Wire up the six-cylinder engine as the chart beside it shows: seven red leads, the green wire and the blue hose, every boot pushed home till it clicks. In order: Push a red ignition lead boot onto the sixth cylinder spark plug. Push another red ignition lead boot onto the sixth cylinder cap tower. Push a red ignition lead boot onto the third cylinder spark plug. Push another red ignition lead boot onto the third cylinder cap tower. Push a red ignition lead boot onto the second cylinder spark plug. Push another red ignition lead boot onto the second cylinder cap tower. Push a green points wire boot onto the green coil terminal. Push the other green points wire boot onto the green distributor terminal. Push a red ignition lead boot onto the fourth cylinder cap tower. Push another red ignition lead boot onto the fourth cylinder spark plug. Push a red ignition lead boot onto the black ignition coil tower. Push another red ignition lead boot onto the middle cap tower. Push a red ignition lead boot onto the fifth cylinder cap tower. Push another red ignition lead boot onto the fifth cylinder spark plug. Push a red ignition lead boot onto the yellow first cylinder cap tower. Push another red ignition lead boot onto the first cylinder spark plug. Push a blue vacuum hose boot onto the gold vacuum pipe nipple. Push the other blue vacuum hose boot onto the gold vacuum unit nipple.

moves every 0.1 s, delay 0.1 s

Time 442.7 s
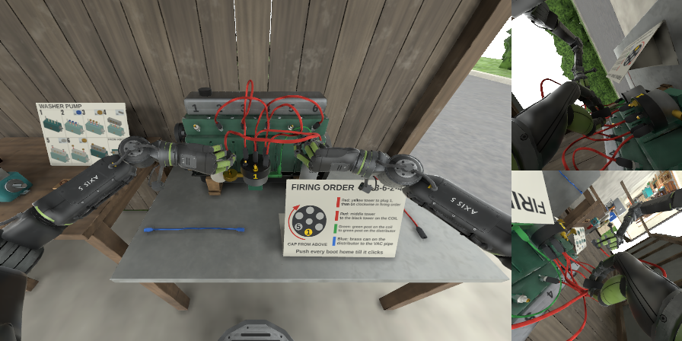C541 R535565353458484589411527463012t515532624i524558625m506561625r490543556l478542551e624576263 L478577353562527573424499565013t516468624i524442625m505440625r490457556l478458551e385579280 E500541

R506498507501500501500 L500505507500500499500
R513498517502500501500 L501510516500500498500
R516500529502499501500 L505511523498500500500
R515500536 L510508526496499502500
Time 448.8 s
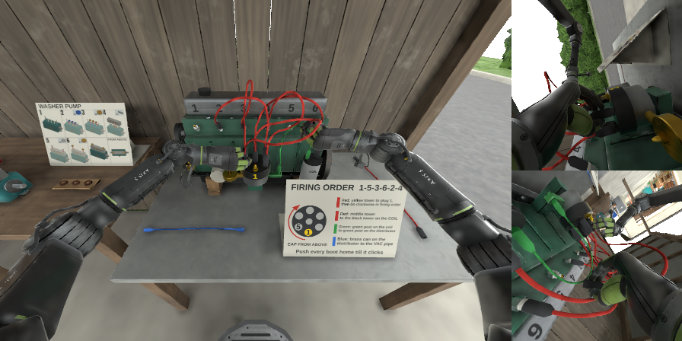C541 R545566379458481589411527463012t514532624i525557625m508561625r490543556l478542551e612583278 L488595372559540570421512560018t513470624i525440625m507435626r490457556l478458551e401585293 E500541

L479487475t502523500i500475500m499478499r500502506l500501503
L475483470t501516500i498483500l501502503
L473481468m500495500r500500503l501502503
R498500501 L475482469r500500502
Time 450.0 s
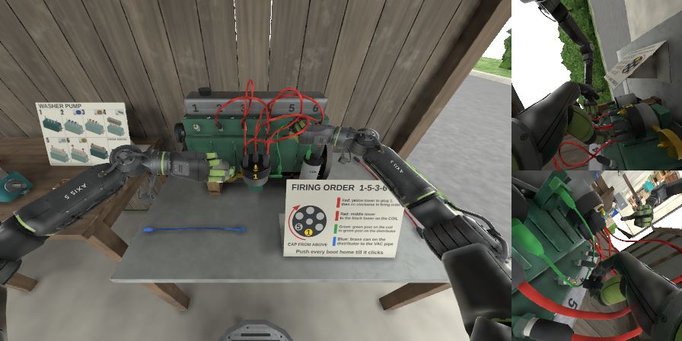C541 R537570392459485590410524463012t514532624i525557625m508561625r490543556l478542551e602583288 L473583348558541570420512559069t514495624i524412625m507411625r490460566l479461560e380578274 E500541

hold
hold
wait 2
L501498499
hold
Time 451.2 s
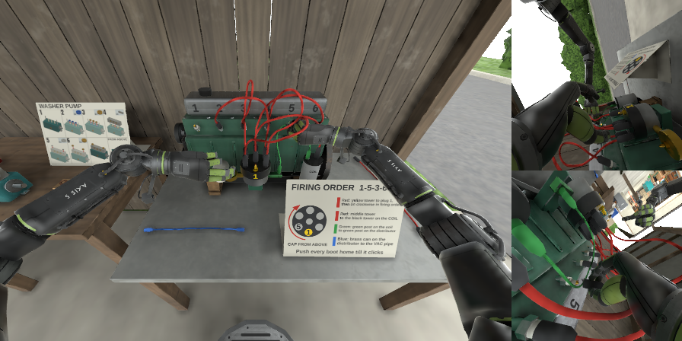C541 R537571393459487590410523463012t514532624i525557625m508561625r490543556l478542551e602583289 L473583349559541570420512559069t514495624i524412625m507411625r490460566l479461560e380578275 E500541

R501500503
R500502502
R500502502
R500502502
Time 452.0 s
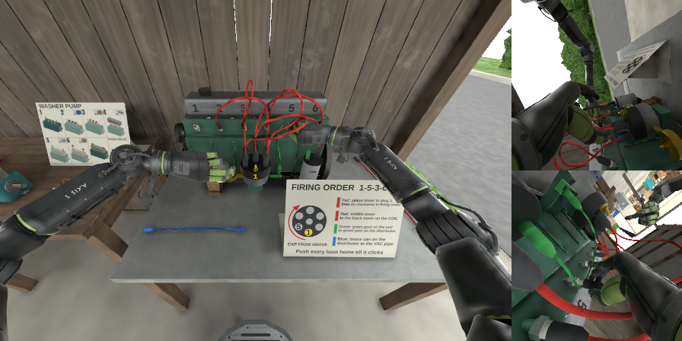C541 R537573396460490591410523463012t514532624i525557625m508561625r490543556l478542551e600582291 L473583349559541570420512559069t514495624i524412625m507411625r490460566l479461560e380578275 E500541

R500502502
R500502502
R500499499
hold
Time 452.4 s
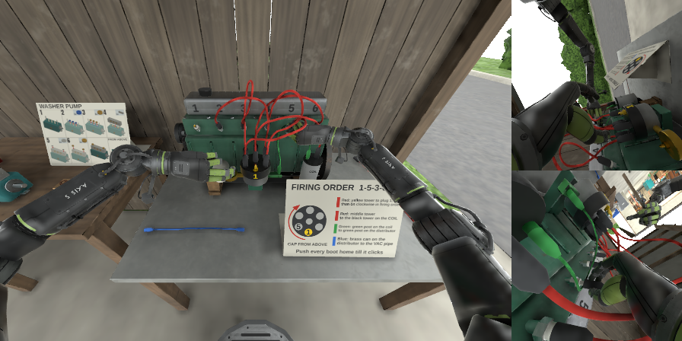C541 R537574397460490591410523463012t513532624i525557625m508561625r490543556l478542551e599583292 L473583349559541570420512559069t514495624i524412625m507411625r490460566l479461560e380578275 E500541

hold
hold
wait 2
R500499500499500500500t505531487m497484493r499500499
R499499500495501502500t506537483i495483493m497481492
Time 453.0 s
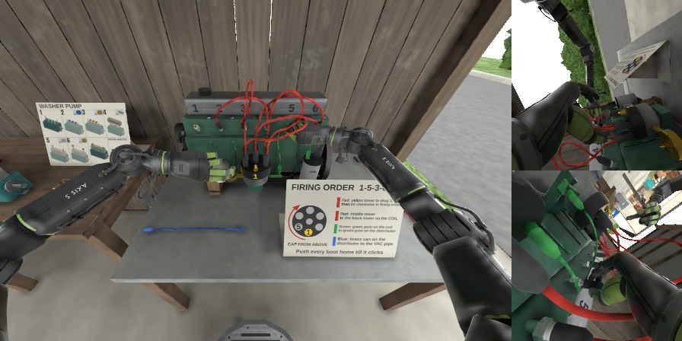C541 R537574396460490591410523463012t514532624i525557625m508561625r490543556l478542551e599582291 L473583349559541570420512559069t514495624i524412625m507411625r490460566l479461560e380578275 E500541

R498500502492502504500t507538482i495482492m498481491
R498501503494502503500m499480490
R499504505t508539481
R500506506t507540481i493483493
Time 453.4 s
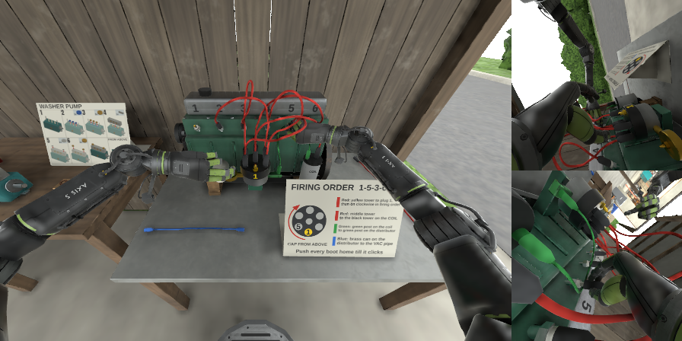C541 R537574397462496592408516463011t512532624i527555625m510561626r489543556l478542550e599581292 L473583349559541570420512559069t514495624i524412625m507411625r490460566l479461560e380578275 E500541

R501507507
R501507509
R501507510i497482491m495479490
R501508512
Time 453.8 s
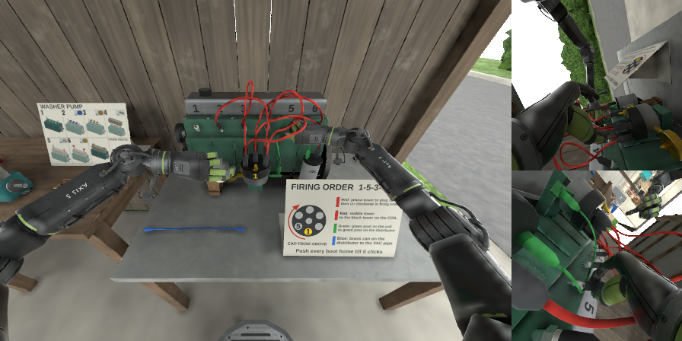C541 R537576399462496592409516463010t507533624i522555625m510561626r489543556l478542550e597582294 L473583349559540570420512559069t514495624i524412625m507411625r490460566l479461560e381578276 E500541

R501508512
R499506511
R499504510
R499501507
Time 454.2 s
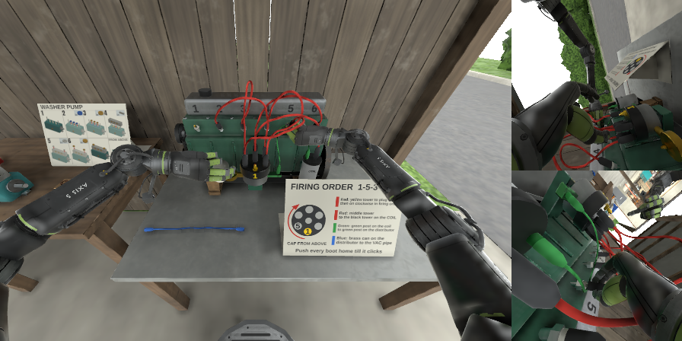C541 R537577400462496592409516463011t504532623i516556625m499561626r489543556l478542550e596583295 L473583349559540570420512559069t514495624i524412625m507411625r490460566l479461560e380578277 E500541

R499498504
R499496502
R498494500
hold
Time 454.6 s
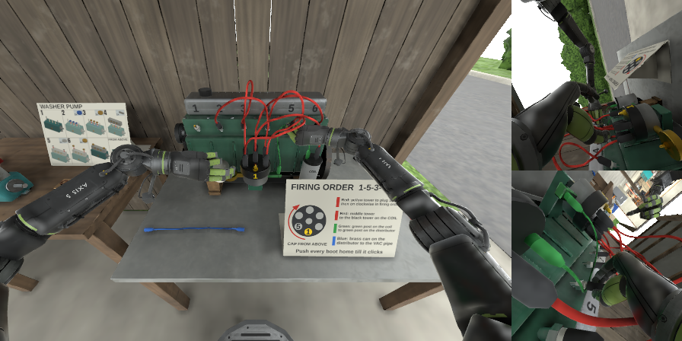C541 R537577399462497593408516463011t506532624i516556625m500560626r489543556l478542550e598582293 L473583349559541570420512559069t514495624i524412625m507411625r490460566l479461560e380578276 E500541

hold
hold
R498496501t505522493i503487495m504489495
R499496500t499500500i500499500m500499500
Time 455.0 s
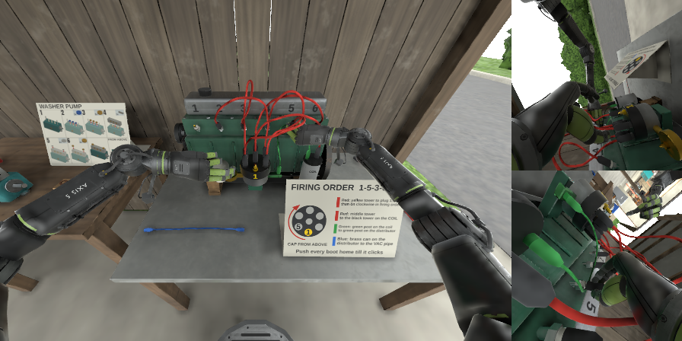C541 R537577398463497593408516464012t507531624i517556625m500560626r489543556l478542550e598582292 L473583349559541570420512559069t514495624i524412625m507411625r490460566l479461560e380578275 E500541

Rt500498500i499502500m499502500
R500497499t500497500i498504500m498504500
R500497499500500500500t503492500i499511500m500510500r500499502l500499501
R501498498t506493500i503512500m502509500r501497503l501498505
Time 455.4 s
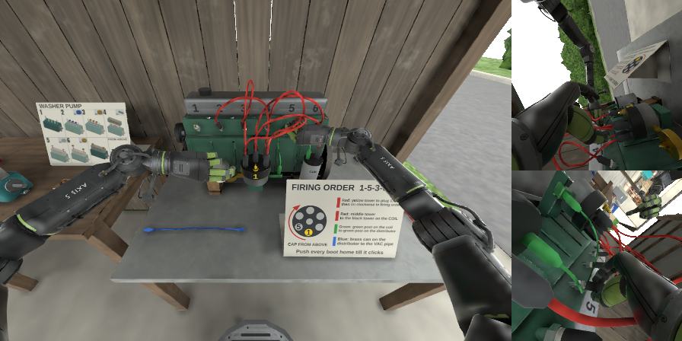C541 R537576398463497593408516464019t507528624i516560625m499563626r489543556l478542550e599582292 L473583349559541570420512559069t514495624i524412625m507411625r490460566l479461560e380578275 E500541

Rt506497500i505509500m504504499r500498506l501499504
Rt505501500i506502500m505500499r500499504l501499506
Rm504499500
Ri502499500r500500502l500499504
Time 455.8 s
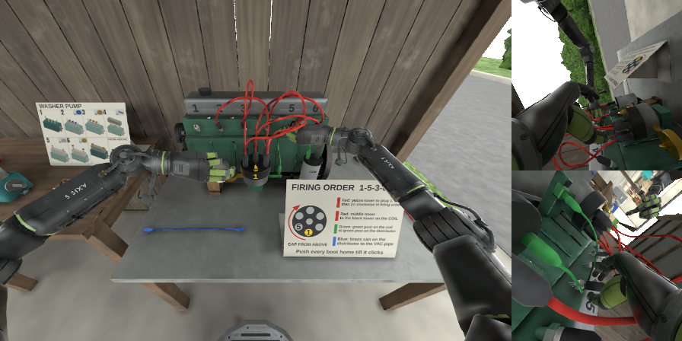C541 R538576397463497593408516464031t514523624i522570625m504570625r490540561l478540556e599582292 L473583348559541570420512559069t514495624i524412625m507411625r490460566l479461560e380578275 E500541

Rt501501500r500500502
Ri501500500r500500502
R500499498501500500500m501500500r500500502l501500501
R502497495507498500500r500500502
R504496493513496499500r500500502
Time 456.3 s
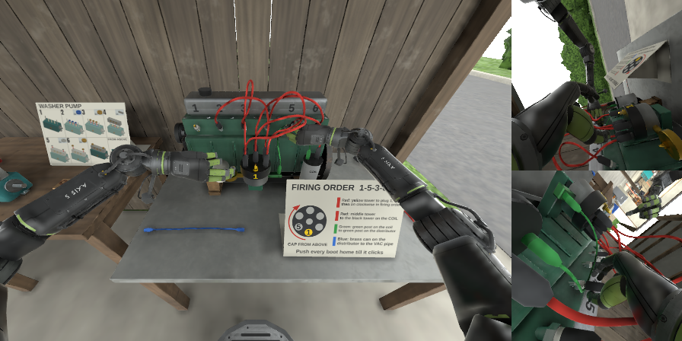C541 R538576397462495593408517464030t515524624i524569625m506569626r490540564l479539560e599582292 L473583348559541570420512559069t514495624i524412625m507411625r490460566l479461560e380578275 E500541

R504496493516496499500
R503497496518496499500
R501498499518495500500
R500499500516495500500
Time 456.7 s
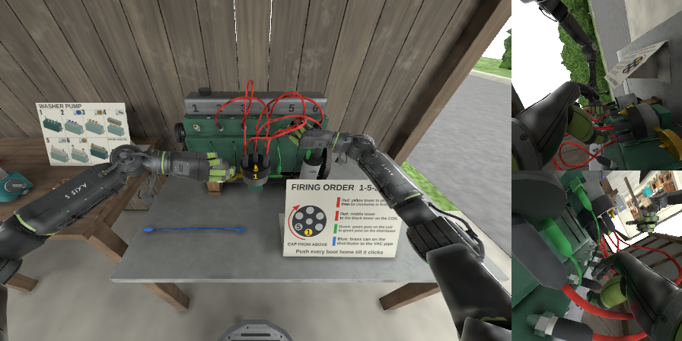C541 R539574395456474586411528463030t515525624i524569625m507569626r490540566l479539560e597587290 L473583349559541570420512559069t514495624i524412625m507411625r490460566l479461560e380578275 E500541

R499498500510497499500
R499498500505499499500
hold
hold
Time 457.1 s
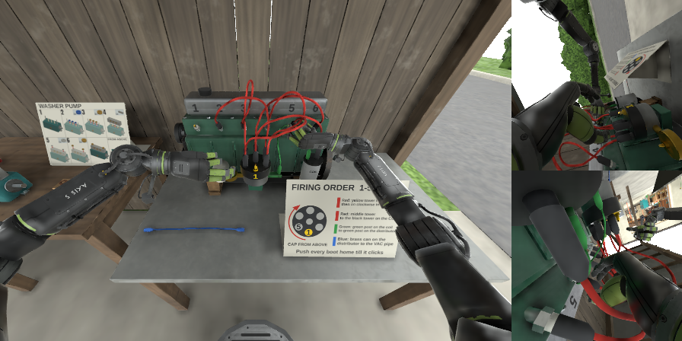C541 R538573395452464580413534463030t515525624i524569625m507569626r490540566l479539560e593590292 L473583348559541570420512559069t514495624i524412625m507411625r490460566l479461560e380578275 E500541

hold
Rt500505500i500495500m500494500
hold
Rt500505500i500495500m500494499
Rt500504500i500495500m500494499
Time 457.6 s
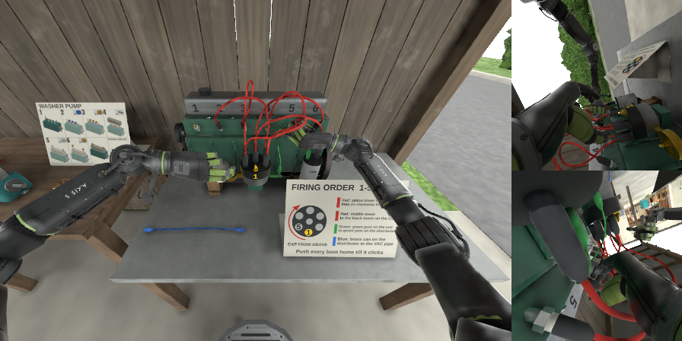C541 R538574395452464580413534463021t515529624i524565625m507564626r490540566l479539560e593590292 L473583348559541570420512559069t514495624i524412625m507411625r490460566l479461560e380578275 E500541

Rt500504500i500495500m500499500
Rt500504500i500495500
Rt500504499i499498499m500497499
Rt501514495i498493497m499491496r500500498l500500498
Rt502520493i498489496m499488495r500500497
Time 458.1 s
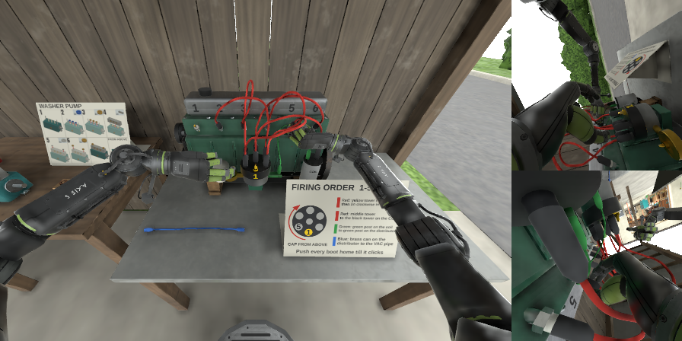C541 R538574395452464580413534463015t515532625i524561626m507563626r490540566l479539560e593590292 L473583349559541570420512559069t514495624i524412625m507411625r490460566l479461560e380578275 E500541

Rr500500497l501500497
Rr500500497
Rr500500497l501501497
Rr500500497
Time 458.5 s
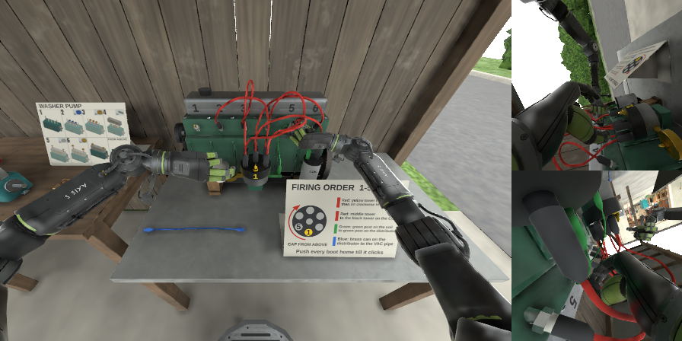C541 R538574395452464580413534463012t515533624i524560625m506561625r490540562l479539557e593590292 L473583349559541570420512559069t514495624i524412625m507411625r490460566l479461560e380578275 E500541

Rr500500497l500500498
Rr500501497l500500498
hold
Rr500501498l500501498
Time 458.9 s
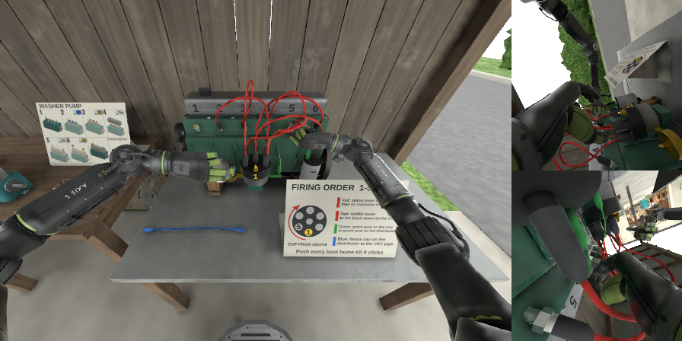C541 R538574395452464580413534463012t515533624i524560625m506561625r490540558l479540554e593590292 L473583349559541570420512559069t514495624i524412625m507411625r490460566l479461560e380578275 E500541

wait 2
R499497500496503498500t502524490i498487495m499487494r500501499l500501499
R498497501493506496500t502526489i498486495
R498500502495504496500t503529487i497484494m499485493r499502499
R499503504t504532485i497482493m500483492
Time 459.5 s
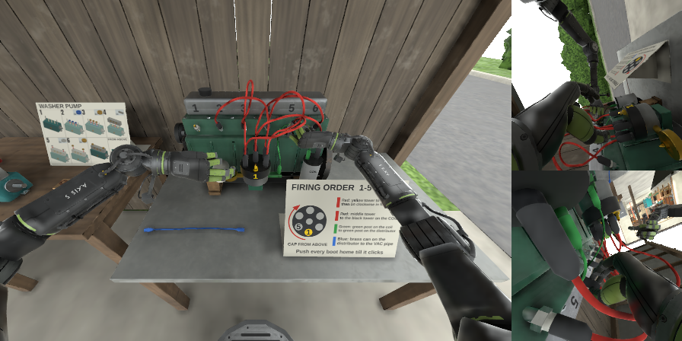C541 R538573396455470584413534465011t515534624i524560625m505561625r490542556l478542552e595588291 L473583349559541570420512559069t514495624i524412625m507411625r490460566l479461560e380578275 E500541

R500505507t505535482i497481492m500481491
R500507508m500481490
R501509510499501500500
R501511512t506535481
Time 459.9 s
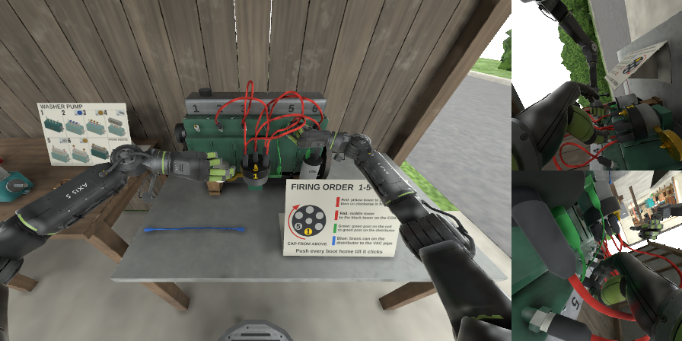C541 R538574397454471584413535465011t514535623i524560625m506561625r490543556l478542551e594588294 L473583349559540570420512559069t514495624i524412625m507411625r490460566l479461560e381578276 E500541

R502513514
R502514516
R502514516
R503513515
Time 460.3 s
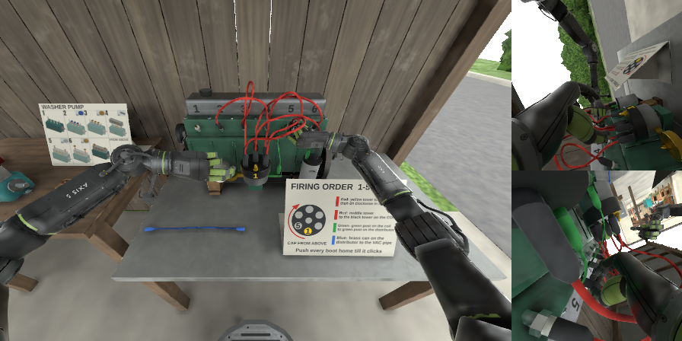C541 R537574399454470583413534464011t511535623i524559625m508562625r490543556l478542551e592588296 L473583350559540570420512559069t514495624i524412625m507411625r490460566l479461560e381578278 E500541

R502506510
R502502505
R502500503
R502499502
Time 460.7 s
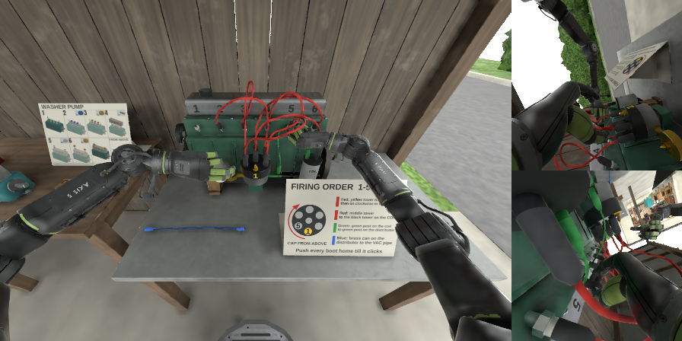C541 R537575398454471584413534464010t510535623i524558624m508562625r490543556l478542551e593588295 L473583350559540570420512559069t514495624i524412625m507411625r490460566l479461560e381578277 E500541

R501499502
hold
hold
Rt504519493i498491497m498490496
R500499502t499500500i500499500m500499500
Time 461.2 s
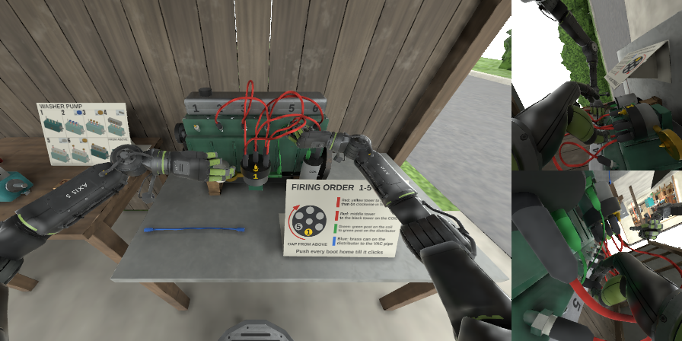C541 R537574397455472585413534465010t511535623i524558625m509562625r490543556l478542551e595588292 L473583349559541570420512559069t514495624i524412625m507411625r490460566l479461560e381578276 E500541

R500498502t500498500i500502500m500502500
R499498501500500500500t500496500i500504500m501504500
Rt501492500i500508500m500508500r500499502l500499501
R498497500t503491501i500509500m499507500r501497503l501498505
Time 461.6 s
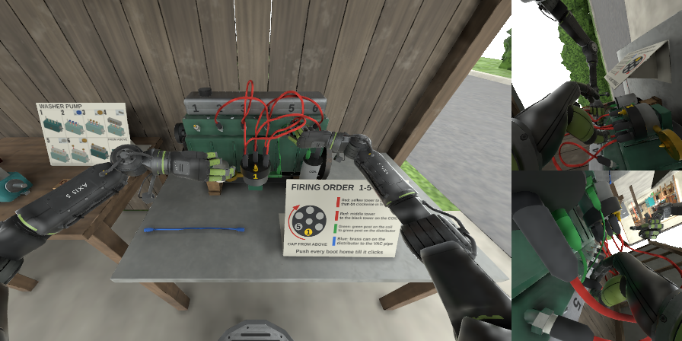C541 R537574397455472585413534465016t511532623i524561625m509564625r490543556l478542551e595588292 L473583349559541570420512559069t514495624i524412625m507411625r490460566l479461560e381578275 E500541

R498497498t504494501m498503500r500498506l500499504
Rt503498501i500502500m498499500r500499504l501498504
Rt501501500l501498503
Rr500500502l501499503
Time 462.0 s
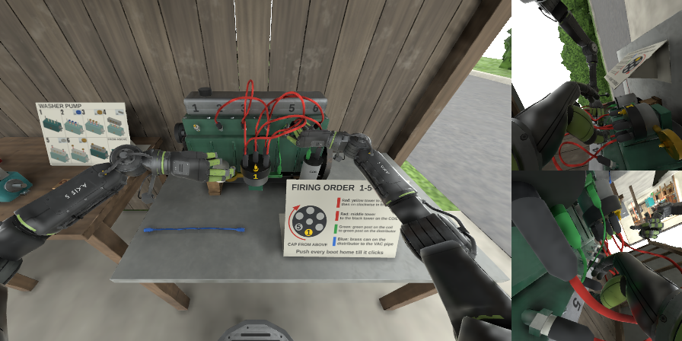C541 R537574397455472585413534465031t514523624i524569625m507570625r490540561l478540556e595587292 L473583348559541570420512559069t514495624i524412625m507411625r490460566l479461560e380578275 E500541

Rt500501500r500500502
Rr500500502
Rr500500502l500500501
R503499496502498502500r500500502
R505498494504496503500r500500502
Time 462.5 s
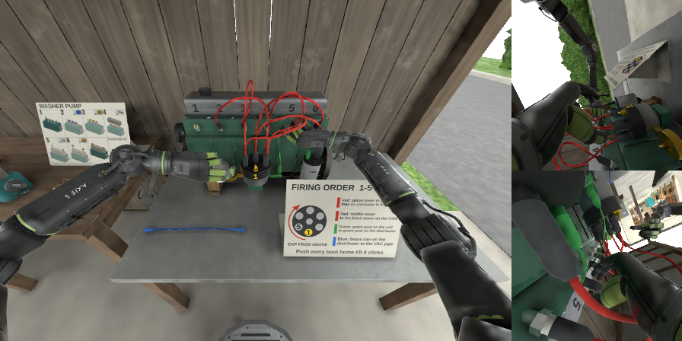C541 R537574396455471584413534465029t514525624i524569625m507569625r490540565l479539559e595587292 L473583348559541570420512559069t514495624i524412625m507411625r490460566l479461560e380578275 E500541

R504498496504496503500
R501497499504497503500
hold
hold
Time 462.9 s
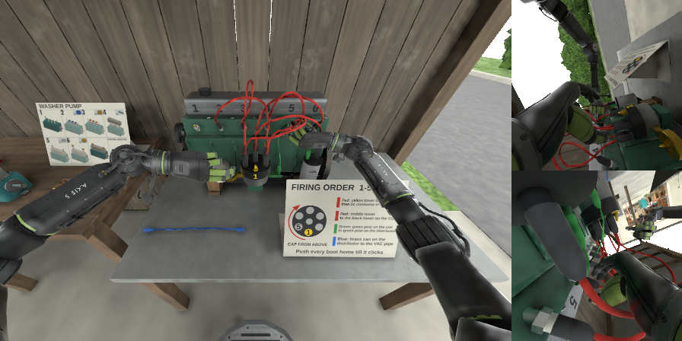C541 R538573395452465580413532462029t515525624i524569625m507569625r490540566l479539559e593589292 L473583348559541570420512559069t514495624i524412625m507411625r490460566l479461560e380578275 E500541

hold
Rt500504500i500496500m500495500
hold
Rt500504500i500496500m500495500
Rt500504500i500496500m500495500
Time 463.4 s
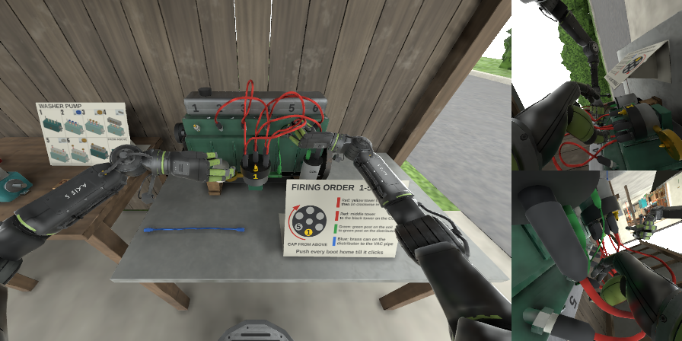C541 R538573395452465580413533462023t515528624i524566625m507565625r490540566l479539559e593589292 L473583348559541570420512559069t514495624i524412625m507411625r490460566l479461560e380578275 E500541

Rt500504500i500496500m500495500
Ri500496500m499500500
Rt500504500i499501500
Rt501509498i499496499m500494498r500500499l500501499
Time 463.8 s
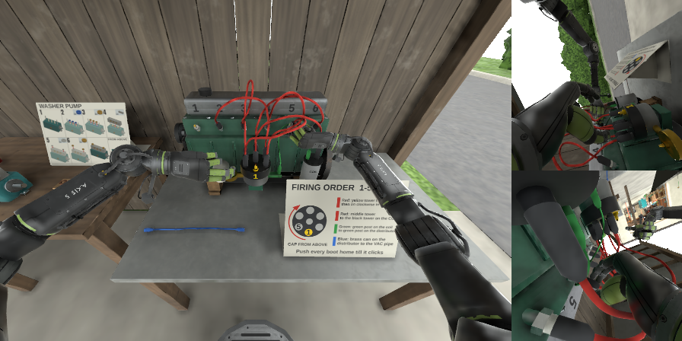C541 R538573395452465580413533462016t515531624i524562625m506562626r490540566l479539559e593589292 L473583349559541570420512559069t514495624i524412625m507411625r490460566l479461560e380578275 E500541

R501499499t502517494i498491497m500489496r500500497l501500497
Rl501501497
Rt502518493i498490496m499489495r500500497
Ri499491497r500500497l501500498
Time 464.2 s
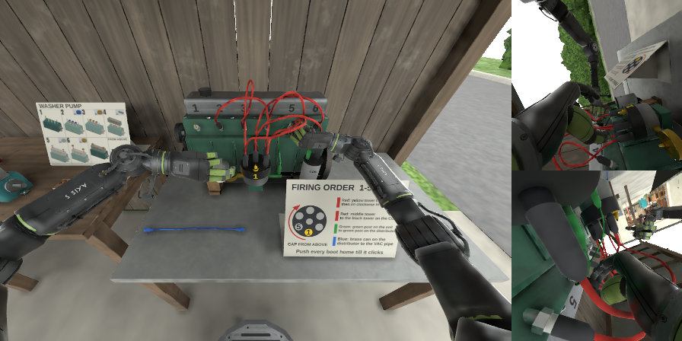C541 R538573395452465580413533462013t515534624i524562625m506561625r490540563l479539557e593589292 L473583349559541570420512559069t514495624i524412625m507411625r490460566l479461560e381578275 E500541

Rl500500498
Rr500500497l500500498
hold
Rt502517494r500501497l500501498
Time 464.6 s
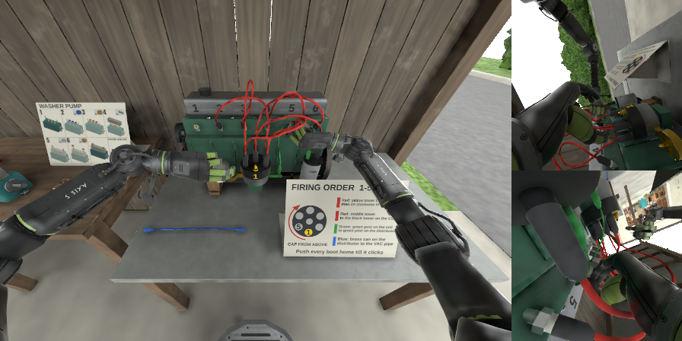C541 R538573395452465580413533462012t515534624i524561625m506561625r490540560l479540554e593589292 L473583349559541570420512559069t514495624i524412625m507411625r490460566l479461560e380578275 E500541

hold
hold
R499498500497503497500t503524490i498488496m500487494r500501498l500501498
R498498501495506494500t503526489i497487495m500486493
R499500502496505496500t503528488i497486495m499485493
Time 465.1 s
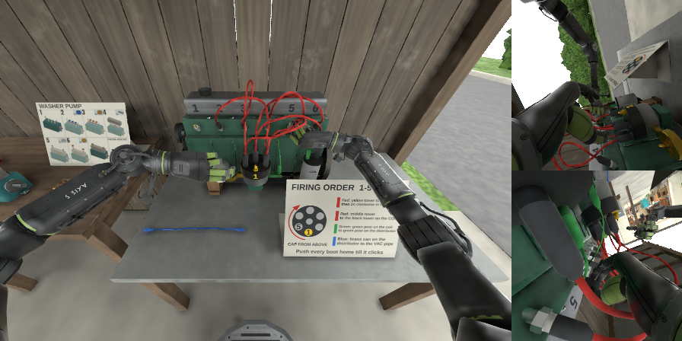C541 R538573396453468582413534464012t515534624i524561625m506561625r490541557l478541552e594589292 L473583349559541570420512559069t514495624i524412625m507411625r490460566l479461560e380578275 E500541

R499504505t504531485i497484494m499483492r499502499
R500506508t505535481i498482492m499481490
R500508509t506537480i498481492m499480489
R501511511499501499500m497480490
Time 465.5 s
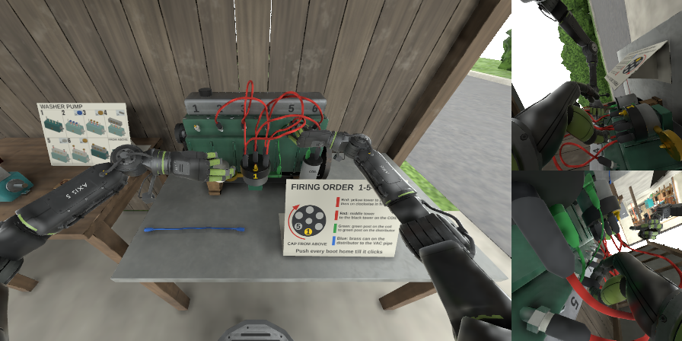C541 R537573397454470584413535465011t514534623i524560624m509561625r490543556l478542551e594588294 L473583349559540570420512559069t514495624i524412625m507411625r490460566l479461560e381578276 E500541

R502513514i496483493
R502514515
R502515516
R502514516
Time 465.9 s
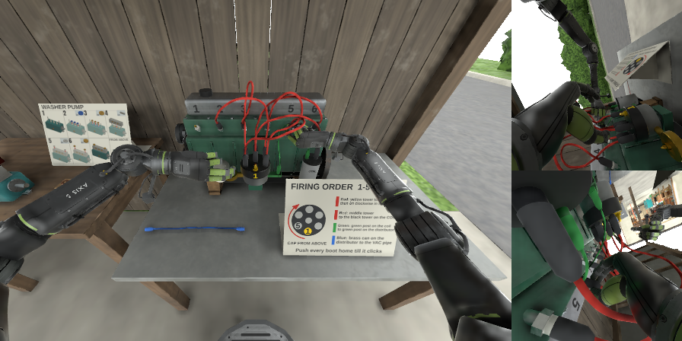C541 R537574399453470583413535464011t511535623i523560624m506561625r490543556l478542551e592588296 L473583350559540570420512559069t514495624i524412625m507411625r490460566l479461560e381578277 E500541

R502512514
R502508510
R502503505
R501501503
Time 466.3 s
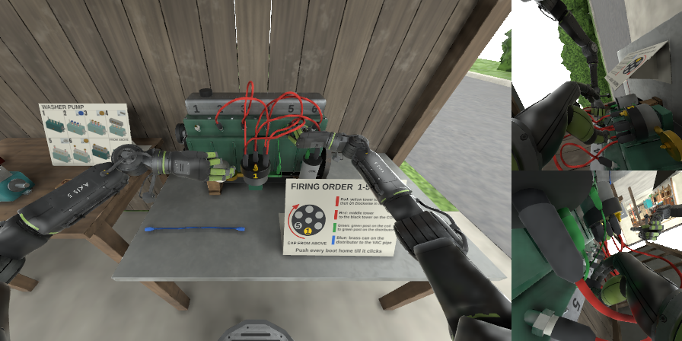C541 R537574399454470583413535464011t512535623i523560624m506562625r490543556l478542551e592588296 L473583350559540570420512559069t514495624i524412625m507411625r490460566l479461560e381578278 E500541

R501500502
R501500502
hold
hold
Rt503520493i499491497m499489496
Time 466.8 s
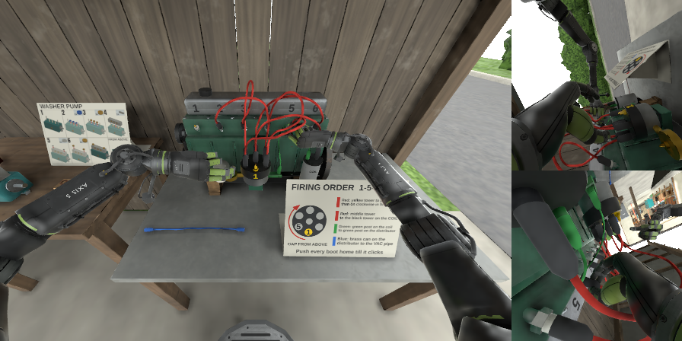C541 R538574397454471584413535465011t513535623i523560624m506561625r490543556l478542551e595587293 L473583349559541570420512559069t514495624i524412625m507411625r490460566l479461560e381578276 E500541

R501500502t499500500i500499500m500499500
R501500501t500498500i500502500m500502500
R502500498t500496500i500504500m501504500
R506498488t501489500i500511500m500510500r500499502l500499501
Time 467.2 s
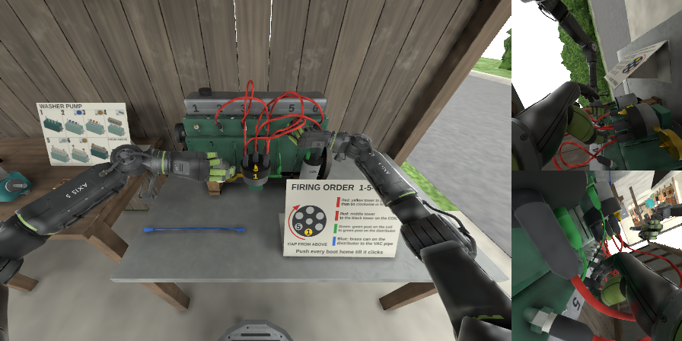C541 R538574397454471584413535465015t513532624i523562625m506563625r490543556l478542551e595587292 L473583349559541570420512559069t514495624i524412625m507411625r490460566l479461560e381578275 E500541

R512496475t502474500i500524500m500523499r501497503l501497503
R518493462t501475500i500523500m500523499r500499505l501498505
R521492454500500500500t501484500i500514500m500515500r500499503 L500498497
R520492453498499499500t500492500m500505500r500501504l500500502 L497496494
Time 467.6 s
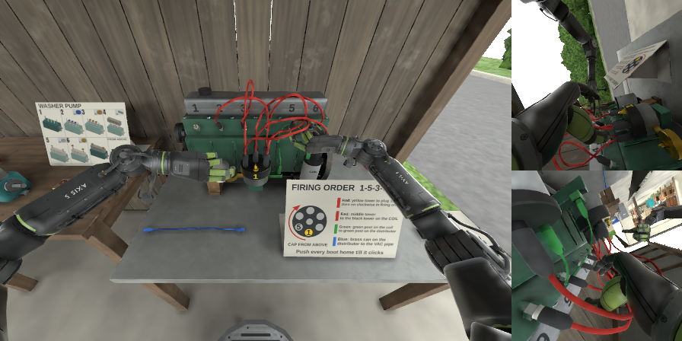C541 R543573384455472585413535465063t515508624i523586625m506586625r490541560l479539555e604589283 L473583348559541570420512559069t514495624i524412625m507411625r490460566l479461560e380578274 E500541

R517492454495499499500t500496500r500500503l500500502 L494493490500501501500
R512490455489498498500r500501503 L488488484500501502500
R507488456485496497500t499498500r500500502l500500502 L484483478500502503500
R504487456483496497500r500500502 L484481476500502503500
